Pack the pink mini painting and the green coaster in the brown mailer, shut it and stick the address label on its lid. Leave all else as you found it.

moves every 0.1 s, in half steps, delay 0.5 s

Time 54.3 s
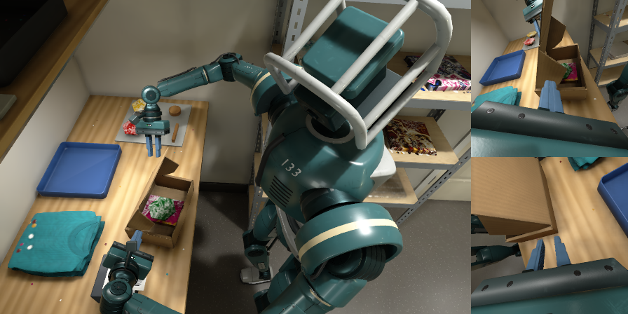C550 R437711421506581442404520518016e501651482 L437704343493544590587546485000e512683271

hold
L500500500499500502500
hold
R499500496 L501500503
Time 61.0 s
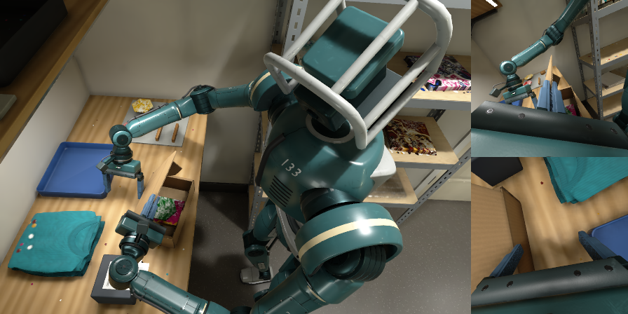C550 R411727389496590457402505519110e477667450 L449681360512509599581557485002e512687280

L502502501500500500500
R503500499 L513512498503500510500
R504500499498500499500e500494506 L529526495505498521500
L538538494506498530500
L541546493507500534500
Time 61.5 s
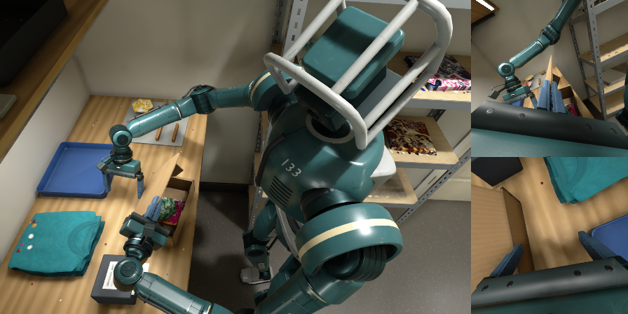C550 R411727389496590457402505519110e477667451 L451682360512509599578560485002e514688279

R503500499500500500500 L541554493508500537500
L538556494508500537500
L534560495506500536500
L529562495506500536500
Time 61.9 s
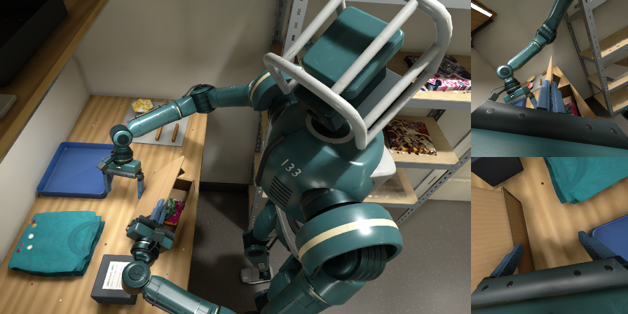C550 R412727389496590456402505519109e477666451 L456686359511508599571569487002e518691278

L524564498506500536500
L520562498506500536500
L515558499506500532500
L510548501505500527500
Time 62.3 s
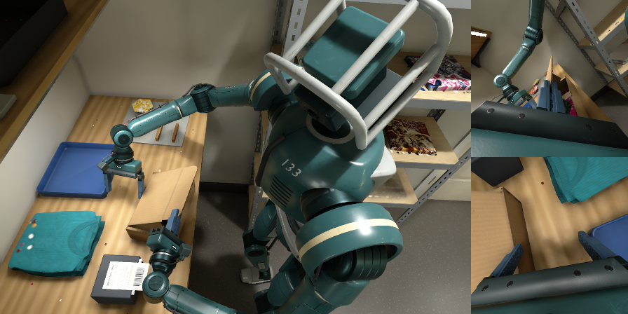C550 R412727389496590456402505519109e477666452 L465698357508505600546588492002e532697279

L501516503504500525500
L492486504504500525500
L485468505505500527500
L481462506506500532500
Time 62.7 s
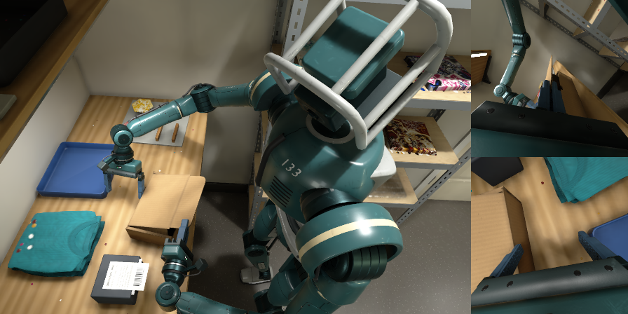C550 R412727389496590456402505519109e477666452 L470710356508502600524597496002e537700281

L475462506507500534500
L470462506507500534500
L470468508507500534500
L470476508507498534500
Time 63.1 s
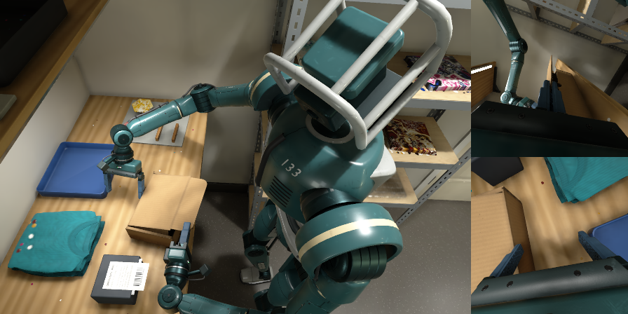C550 R412727389496590456402505519109e477666452 L470712356507500600505600499002e538701283

L468480508507498534500
L465480509505500534500
L466484507505498529500
L472488507504498525510
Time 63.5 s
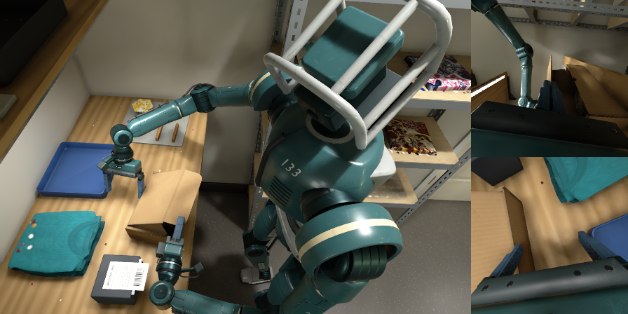C550 R412727389496590457402505519109e477666452 L465704357508498600482598504002e534700285

L483490505502498507504
L494492500498498489503
L501492498494498475500
L503488499493498466511
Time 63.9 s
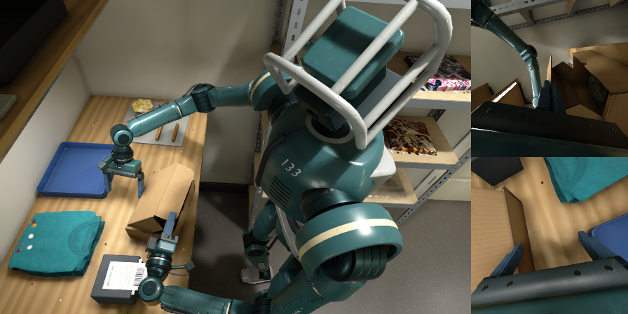C550 R412727389496590457402505519109e477666452 L458700358509495599459591508002e528698288

L501484496494498464500
L499484496494498464520
L499482496494496464500
L500482494494496464520
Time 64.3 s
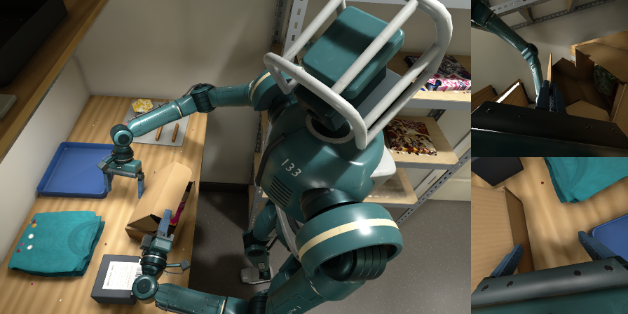C550 R412727389496590456402505519109e477666452 L456698359509495600459591508004e525697289

L501484492494496464500
L498484489494496464506
L493486478493492466500e500490468
L487486470490488467504
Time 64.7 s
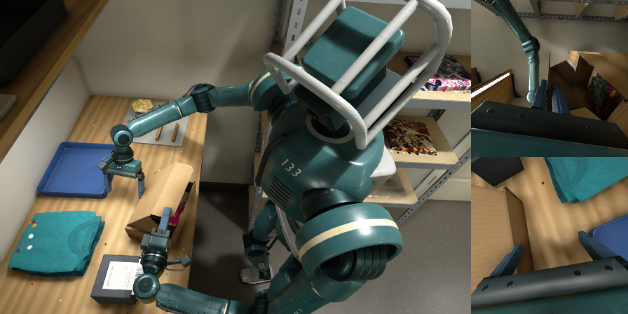C550 R412727389496590456402505519110e477666452 L456694358506498600485599503017e526697286

L487486466490488467500
L488484468490486467506
L495478479487484470500
L501472490485482471505
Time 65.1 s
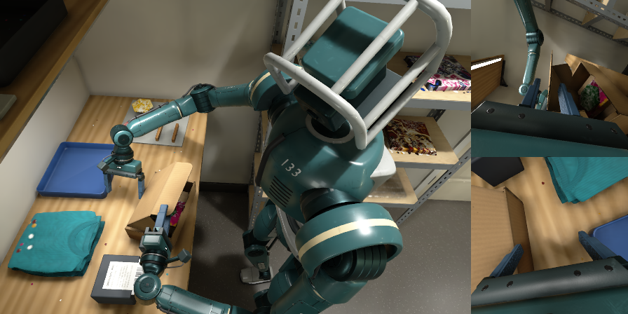C550 R412727389496590456402505519110e477666452 L456691356503502600513599498036e527697282

L505466498484482473500
L508466501484482473505
L508468503483482475500
L506468506481482474503
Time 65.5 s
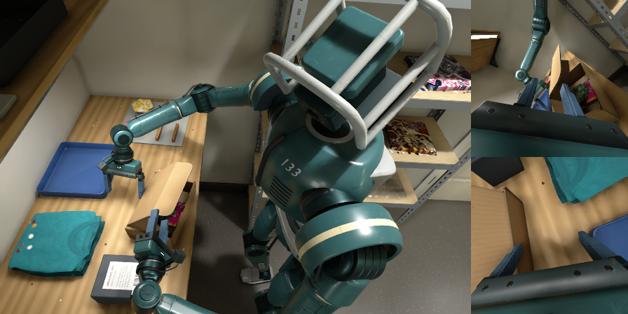C550 R412727389496590456402505519110e477666452 L453687349494510599538592493046e528694274

L502474518481480474500
L498482529479482476500
L492494548476484477500
L484502562474484478500
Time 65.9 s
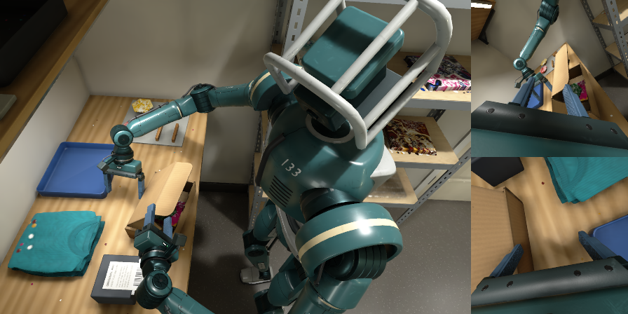C550 R412727389496590456402505519110e477666452 L455680348484525595558581488056e528690266

L481506572474484478500
L481508572473484480500
L484508571474484483500
L483508566476484483500
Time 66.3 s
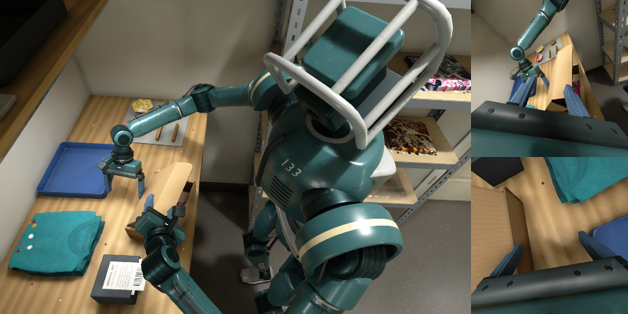C550 R412727389496590456402505519110e477666452 L455675353478544587573567485059e522685263

L488506553480488485500
L491504537487492489500
L495502520493496495500
hold
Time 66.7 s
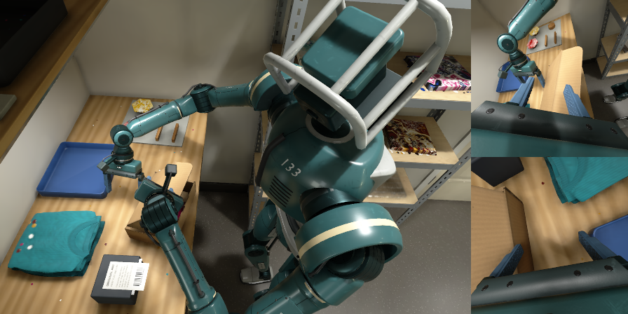C550 R412727389496590456402505519110e477666452 L451677369477564573585551483059e505679275

hold
hold
L515510495501506504500
L530520492500510511500
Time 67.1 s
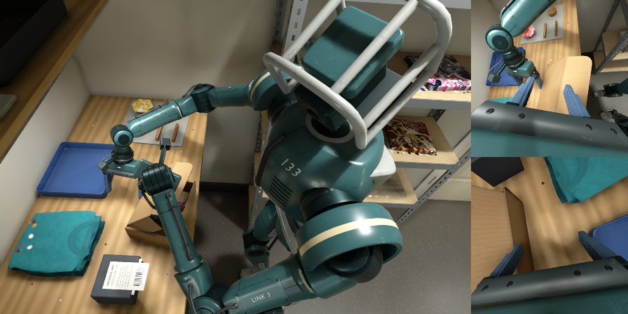C550 R412727389496590456402505519110e477666452 L448678380479575563591539484059e495673289

L541526487502508513500
L545530486504504512500
L542536489504502512500
L539542492504500514500
L536546494504500514500
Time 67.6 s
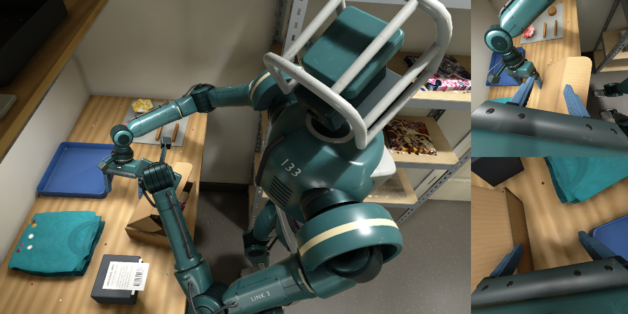C550 R412727389496590456402505519110e477666452 L449679380479575563590541482059e495674289

L532548492504500512500
L526552492502500511500e547524474
L521552495502500511500e544520477
L511554498503502510500e539518484
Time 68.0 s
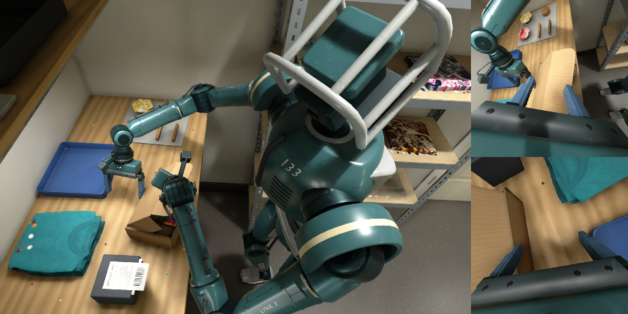C550 R412727389496590456402505519110e477666452 L458685377474571565584550480059e503681282

L497552501e525512494
L475540504498500493500e492498510
L457520508494498481500e460486524
L447506511492498474500
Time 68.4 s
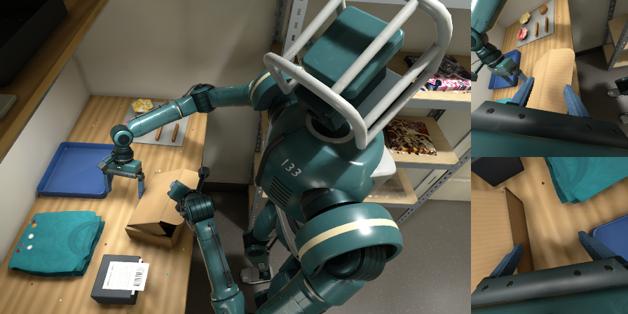C550 R412727389496590456402505519110e477666452 L465696375466567566579559481059e514688276

L447500511491500471500
L452498509492500474500
L459496507493498476500
L475496504
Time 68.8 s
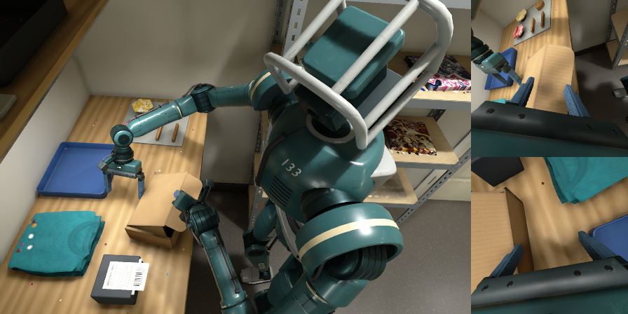C550 R412727389496590456402505519109e477666452 L465707375466565567578560481060e519690275

hold
L496498501500500500500
hold
hold
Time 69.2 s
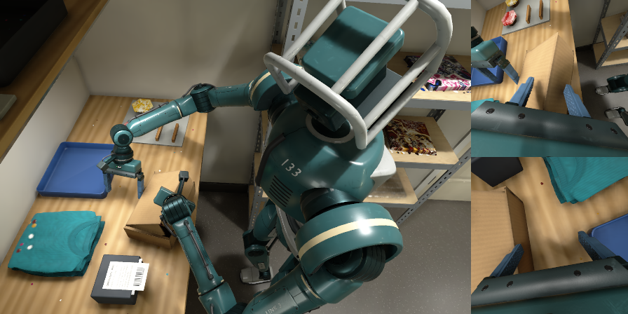C550 R412727389496590456402505519109e477666452 L455708378481575563589541478060e507685283

L495504502498500495500
L494512504496500488500
L494516506493500483500
L496520505496500482500
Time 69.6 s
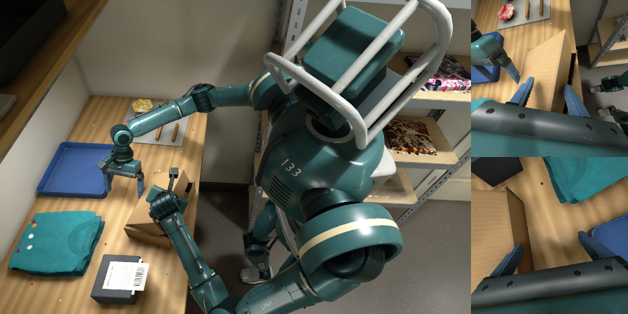C550 R412727389496590456402505519109e477666452 L452708378485577562591535478060e504683285

L506524502499500491500
L515530499500500500517
L523532495499500497500
L524530493498500493522
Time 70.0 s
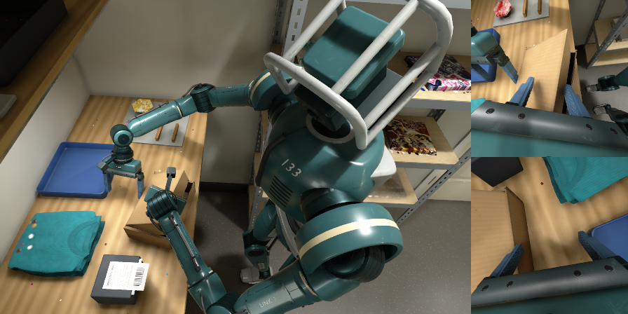C550 R412727389496590456402505519109e477666452 L452709378490579561593530477060e503682287

L521530495
L518532496
L511532498
L507532498e503502499
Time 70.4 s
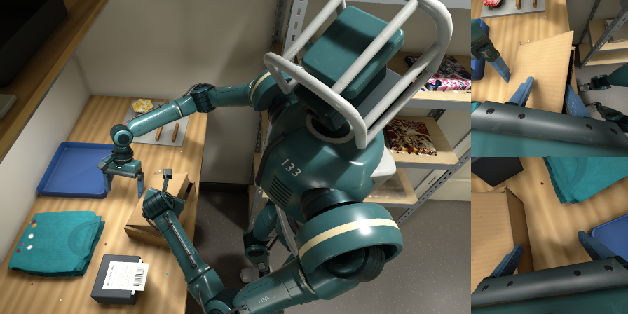C550 R412727389496590456402505519109e477666452 L453714379496580560594523476063e503683289

L504522499e498500499
L503510499497500497500
hold
hold
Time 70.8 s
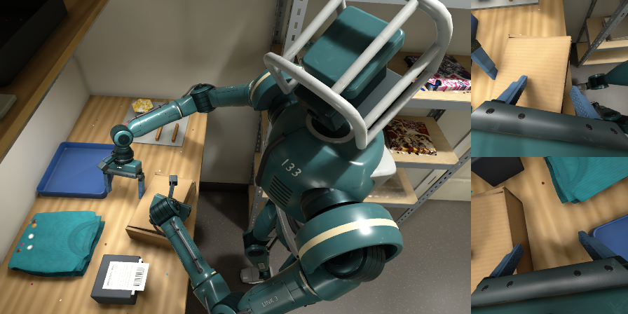C550 R412727389496590456402505519110e477666452 L458721378497581559595521476086e507686288

R498478499 L503486499
R502452501500500500488 L501460496497500497497
R518432504502498501500 L491438478496496505500
R539430509506496502463 L486438450494492511495
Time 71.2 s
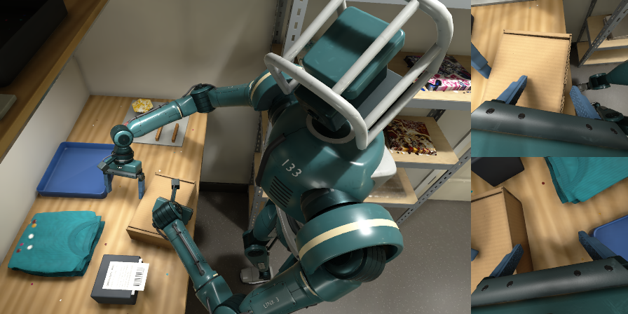C550 R412727389496590456402505519110e477666452 L458724378497580559595521476086e507686287

R566448512508492503500 L475454426491488518500
R590476517510490501460 L470474409490484524496
R600492518512490502460 L467482401489484526500
R602496519514488503460 L467484401489484526496e530484432
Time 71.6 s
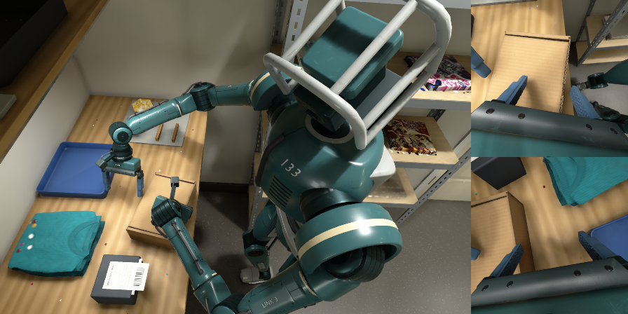C550 R413720389496590456402505519101e478663455 L458718377497581558595520476082e505684285

R598496517513488500460 L469484402489482526500e531482435
R590496517510490501460 L467484400487482525496e536482439
R571498514508492501460 L467484400487484525500e538484446
R550498509506494500465 L469484402486484527496e539484448
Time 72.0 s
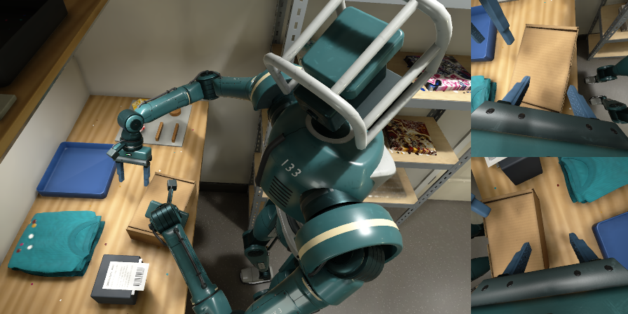C550 R426711392496592461401502514071e483660464 L453710362482583552594531483074e508682275

R524500504 L475486409488482528500e542486453
R508500501 L484488418489482526500
L502498439487482525500
L522508461486482527500
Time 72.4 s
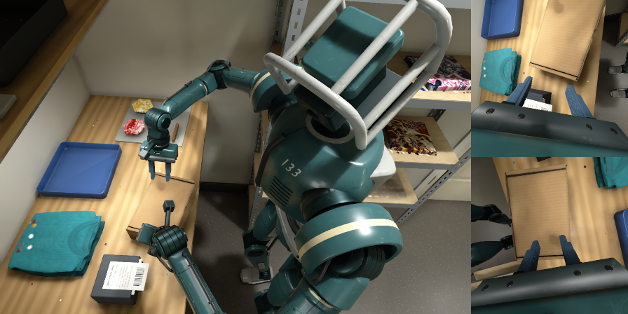C550 R447709396496595470400498506035e491655474 L446706339459582540587548492066e515678261

L547518493488484528500
L562526516489484526497
L555536524490484524497
L538544524490486522500
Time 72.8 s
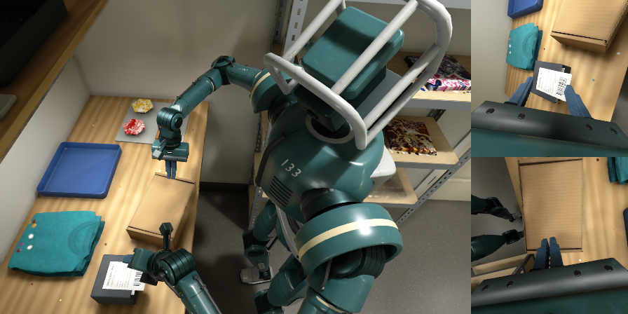C550 R453709397497596472400498504000e494654476 L441703317436573523575566497062e527676249

L507542515493492513500e536540542
L483532505
R500502500 L483516500
L494504500
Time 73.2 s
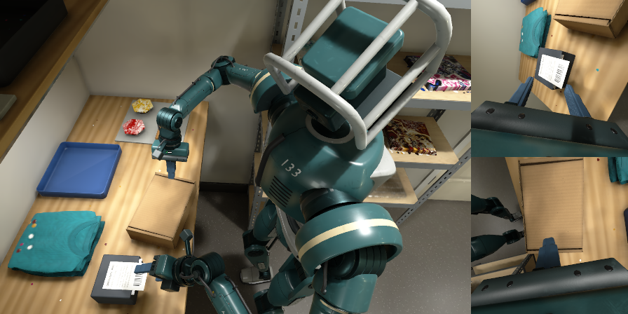C550 R453709397497596472400498504000e494654476 L450707316422562510562578499059e537682251

hold
hold
L484510497500498500500
L468520495
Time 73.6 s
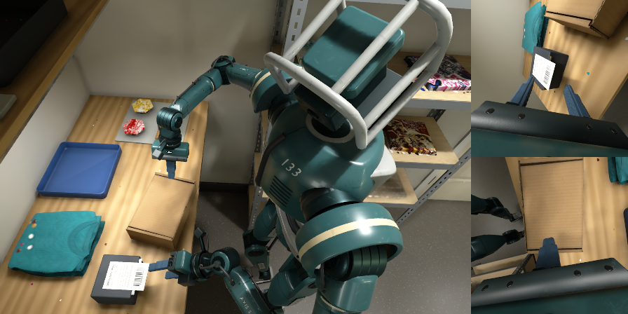C550 R453709397497596472400498504000e494654476 L453715319416555502555584499059e545690259

L458518498500498500500
L458512498
L462506499
L468502500e475498506
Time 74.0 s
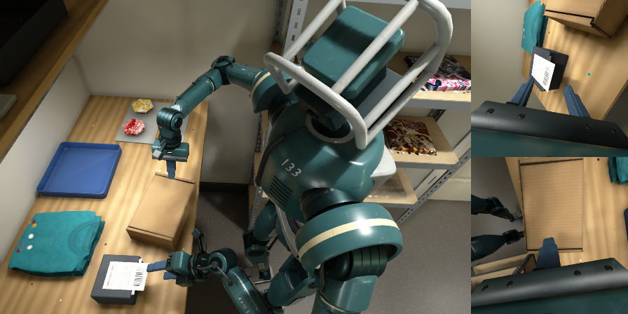C550 R453709397497596472400498504000e494654476 L452716319416555502555584499059e545690259

L481500500e482496502
hold
hold
L500500500500500500460
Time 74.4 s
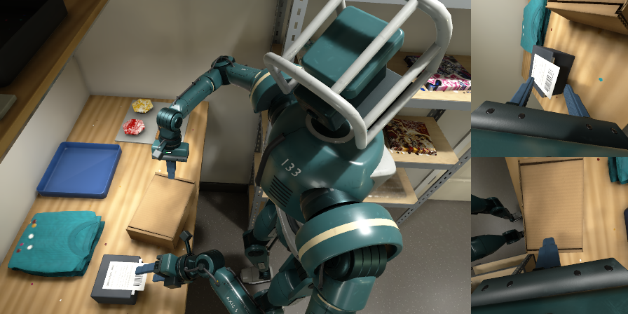C550 R453709397497596472400498504000e494654476 L443720318416555501555584500059e540692262

L500500500500500500460
L500500500500500500460
L500500500500500500460
L500500500500500500464
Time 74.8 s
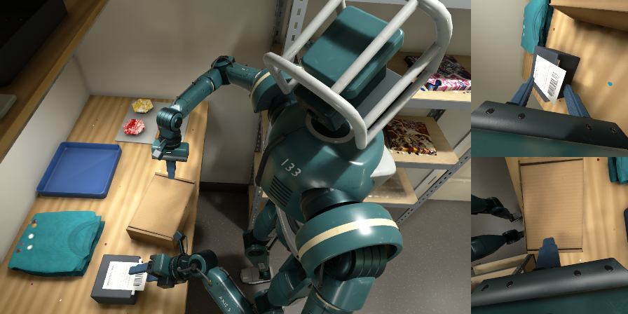C550 R453709397497596472400498504000e494654476 L440720318416555501555584500059e537691263

hold
hold
hold
hold
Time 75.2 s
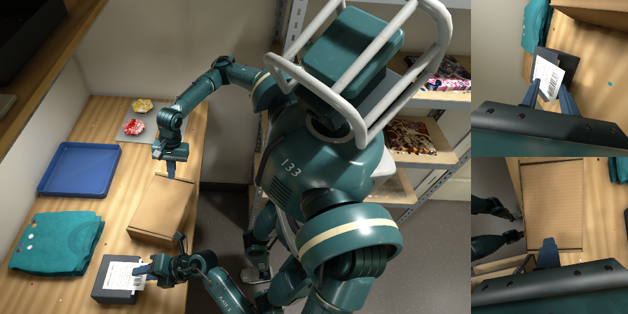C550 R453709397497596472400498504000e494654476 L440720318416555501555584500032e537691263

hold
hold
hold
L506478500
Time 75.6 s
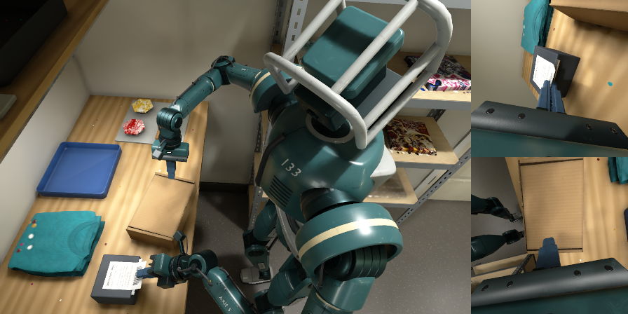C550 R453709397497596472400498504000e494654476 L439719318416554501554584500000e537691263

L508452501
L513436505500504500500e486486485
L511432510498510499500e479480480
L505446523497520497500e476476479
L500462536499530496500e473474480
L500478542499536496500e474474478
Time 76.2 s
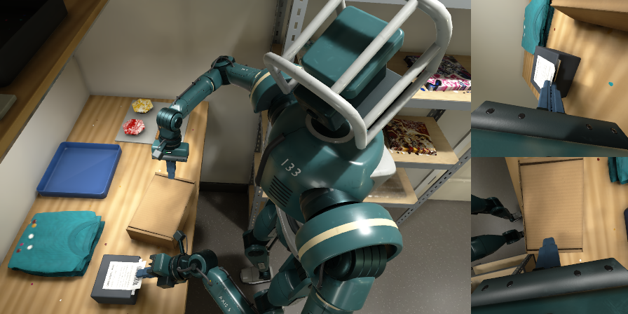C550 R453709397497596472400498504000e494654476 L439718318416554501554584500000e537691263

L502488543498536495500e475474481
L501494540498536495500e474472484
L500496542499538496500e472470484
L500496542499538496500
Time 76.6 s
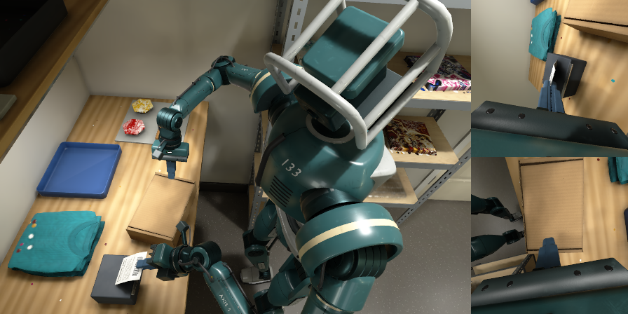C550 R453709397497596472400498504000e494654476 L442705321417556507555583494000e533687259

L501498540499536497500
L501498540499536497500
L503500539499536497500
L503498541501538498500
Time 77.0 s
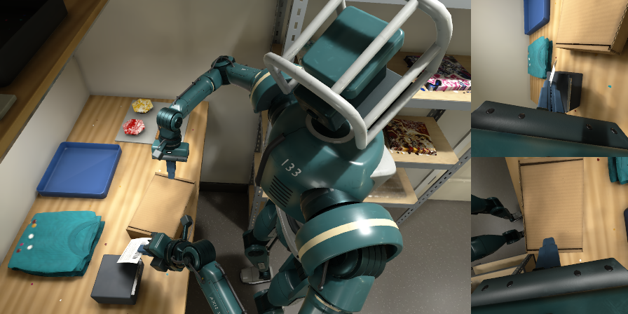C550 R453709397497596472400498504000e494654476 L442701330424559528555581478000e527681255

L503500541501538498500
L503500539501536498500
L503502539503536499500
L503502539503538499500
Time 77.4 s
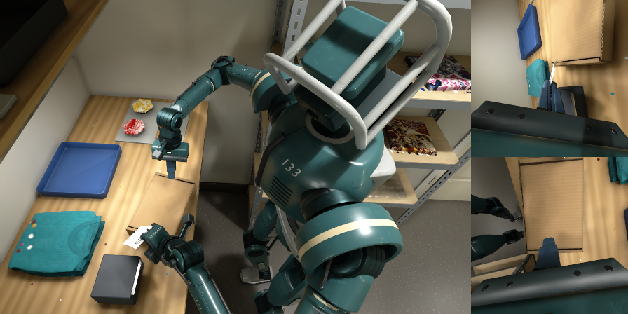C550 R453709397497596472400498504000e494654476 L442700341438561550547579461000e519674253

L503502539503538499500
L504502537503536499500
L506504538502536501500
L506502538504538501500
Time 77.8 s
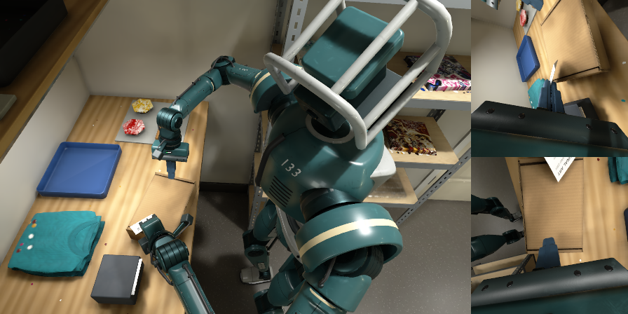C550 R453709397497596472400498504000e494654476 L442700349453561564537579451000e513669253

L504502537504538501500
L504502537504536501500
L504502537504536501500
L505504535504536501500
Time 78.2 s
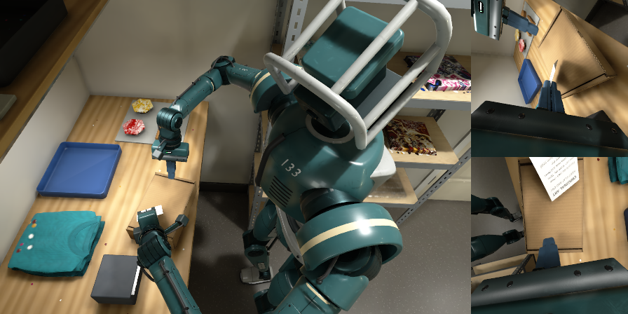C550 R453709397497596472400498504000e494654476 L443701357473560575523580445000e505666258

L504504531504534501500
L502504524502526501500
L500500517500518500500
L501500509
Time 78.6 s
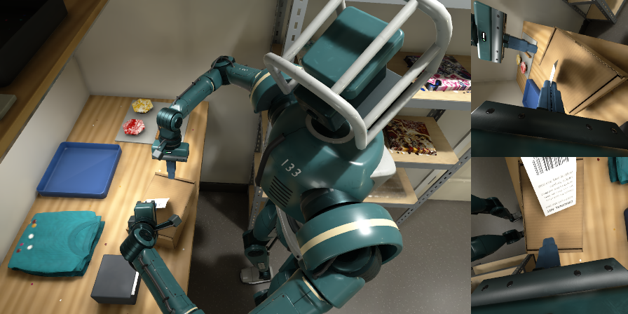C550 R453709397497596472400498504000e494654476 L444701366495557582506582443000e499667267

L501500503
L500500500500500500500
hold
L500500500
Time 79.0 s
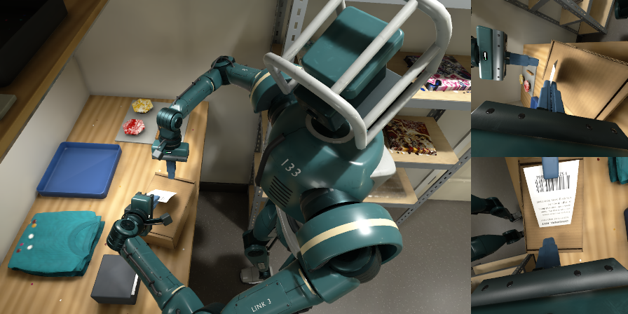C550 R453709397497596472400498504000e494654476 L445702373515555582492584446000e494668279

L500504500
L501518498502500501500
R499502497 L499534497
R493512483 L498544493502500501500
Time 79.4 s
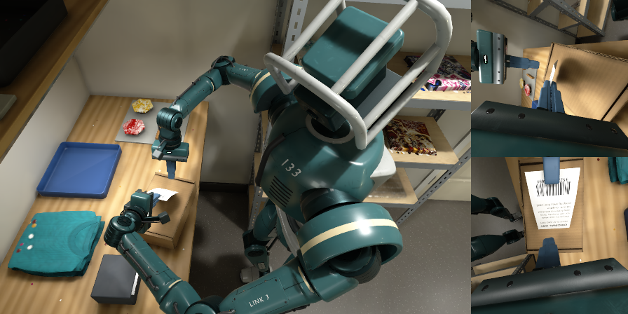C550 R453709397497596472400498504000e494654476 L445702374518555582489584446000e493668282

R489526466501498498500 L498546487502502501500
R484538456501498496500 L496542482e507510505
R482544455 L496538482e504506501
R487544470e483522471 L496532486e505506504
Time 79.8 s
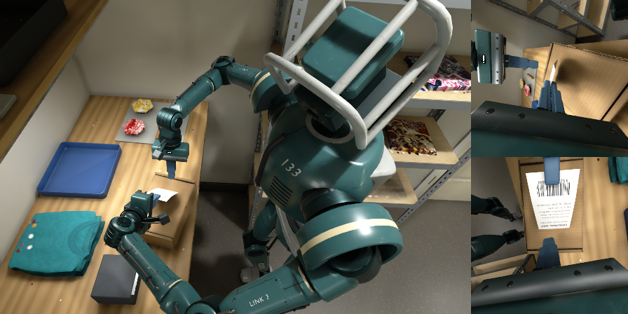C550 R453709397497596472400498504000e494654476 L445703374518554582489584447000e493668282

R496540488 L497526490e504506506
R499534497 L499514496
R500526500
R500516500 L501500498
